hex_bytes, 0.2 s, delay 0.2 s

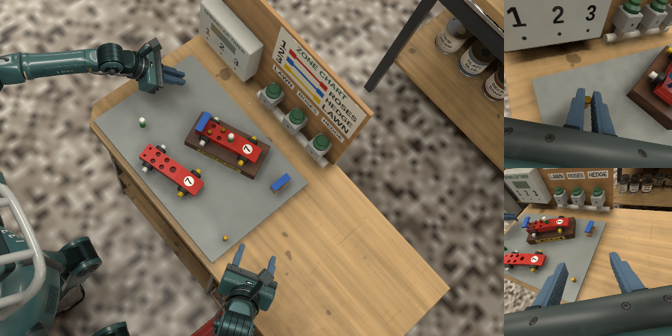R 160 1207 224, 27 57 77, 94 2 -34, 62. L -29 1347 728, 80 59 11, 14 0 -99, 11. Base. Camera 1420, 12 94 33, 99 -12 0

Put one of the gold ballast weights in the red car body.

8008008008008008007057EE9DD770771804875FFF800800800
